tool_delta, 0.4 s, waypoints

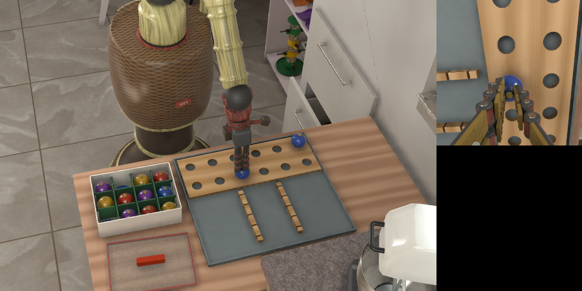R 109 1478 1311, 8 100 0, -25 2 97, 13. Base. Camera 1557, 2 73 68, 100 -3 0

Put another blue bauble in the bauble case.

R500500494500500500494 B500500500
